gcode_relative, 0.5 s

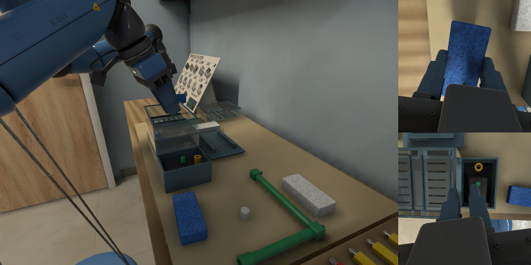R 386 19 206, 43 9 -90, 19 -98 -1, 16. L 473 368 144, 25 -3 -97, -15 -99 -1, 47. Base. Camera 288 -417 347, 32 85 -42, 93 -36 -2

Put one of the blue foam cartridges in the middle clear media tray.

T1 G91 G1 X-7.1 Y-61.1 Z-30.0 A-1.3 B4.9 C29.3 S65.0
T2 G91 G1 X-33.7 Y-95.9 Z58.8 A-0.1 B0.2 C4.1 S37.1
